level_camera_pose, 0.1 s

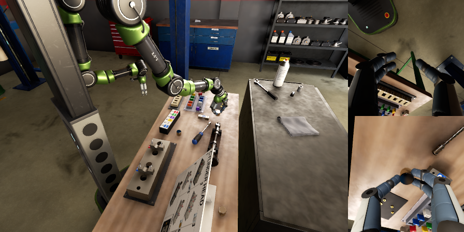R 285 740 979, -1 100 0, -96 0 -28, 20, tips 0 -19 145, 12 19 146, -12 18 146. L -249 696 1194, 0 100 0, -25 0 97, 41, tips 0 30 146, 12 -29 147, -12 -29 147. Base. Camera 1599, -2 62 79, 100 2 0
R571685495499600500404500472020t500500500i500500500m500500500 L438674549500600500475500597041t500500500i500500500m500500500 B500500500

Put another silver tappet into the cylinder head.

R571685494499600500404500472005t500514495i500487495m500489496 L438674548500600500475500597042
